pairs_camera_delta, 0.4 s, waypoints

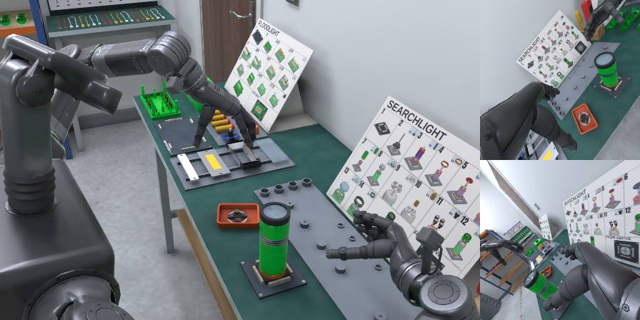R 191 133 823, -80 -7 60, 56 -45 70, 96, tips 15 -12 123, 21 106 124, 4 107 125, -13 107 122, -28 104 102. L -36 -41 1015, 1 85 53, -100 1 -1, 96, tips 15 12 123, 21 -106 124, 4 -106 126, -13 -106 121, -28 -104 102. Base. Camera 1533, 0 -85 -53

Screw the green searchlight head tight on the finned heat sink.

R: position x=+3 y=-1 z=-3 rotation rx=+0.0 ry=-0.1 rz=+0.0 thumb thumb_x=+0 thumb_y=+0 thumb_z=+0 index index_x=+0 index_y=+0 index_z=+1 middle middle_x=+0 middle_y=+0 middle_z=+0 ring ring_x=+0 ring_y=+0 ring_z=+0 little little_x=+0 little_y=+0 little_z=+0 | L: position x=+1 y=+0 z=+0 rotation rx=+0.0 ry=-0.2 rz=-0.1 thumb thumb_x=+0 thumb_y=+1 thumb_z=+1 index index_x=+0 index_y=+0 index_z=+0 middle middle_x=+0 middle_y=+0 middle_z=+0 ring ring_x=+0 ring_y=+0 ring_z=+0 little little_x=+1 little_y=+0 little_z=+0 | base forward=+0 left=+0 turn_left=+0.0
